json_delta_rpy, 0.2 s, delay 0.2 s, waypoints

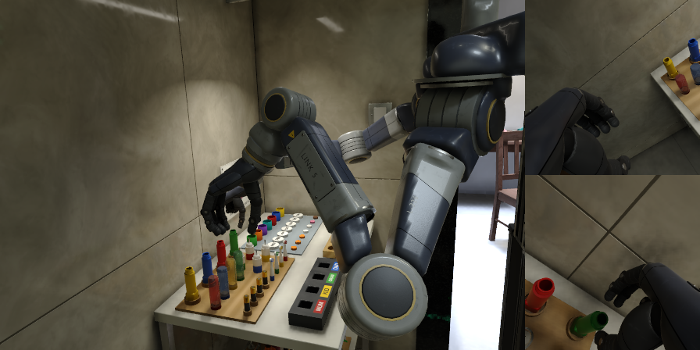R 677 -174 126, 0 0 -100, 100 -1 0, 39, tips 15 20 124, 24 74 125, 6 74 125, -10 40 66, -21 39 60. L 444 260 301, 0 0 -100, -100 0 0, 39, tips 15 -20 124, 21 -74 125, 4 -74 125, -12 -75 122, -27 -76 109. Base. Camera 154 843 545, 36 -90 -23, -93 -36 -6

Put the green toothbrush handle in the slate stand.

{"right": {"position": {"x": 1.0, "y": -1.7, "z": -39.6}, "rotation": {"roll": 0.3, "pitch": 0.1, "yaw": 0.4}, "grip": 0.25, "thumb": {"thumb_x": 0.1, "thumb_y": 7.4, "thumb_z": 0.0}, "index": {"index_x": 0.0, "index_y": -8.7, "index_z": 0.0}, "middle": {"middle_x": 0.0, "middle_y": -8.7, "middle_z": 0.0}, "ring": {"ring_x": -0.1, "ring_y": 0.4, "ring_z": -0.2}, "little": {"little_x": 0.1, "little_y": -0.3, "little_z": -0.2}}, "left": {"position": {"x": 0.0, "y": 0.1, "z": 0.0}, "rotation": {"roll": 0.2, "pitch": -0.2, "yaw": -0.5}, "thumb": {"thumb_x": 0.2, "thumb_y": 0.2, "thumb_z": 0.0}, "index": {"index_x": -0.1, "index_y": -0.4, "index_z": -0.2}, "middle": {"middle_x": 0.0, "middle_y": -0.2, "middle_z": 0.1}, "ring": {"ring_x": 0.0, "ring_y": 0.2, "ring_z": 0.0}, "little": {"little_x": 0.0, "little_y": -0.4, "little_z": 0.1}}, "base": {"forward": -0.2, "left": 0.2, "turn_left": 0.0}}
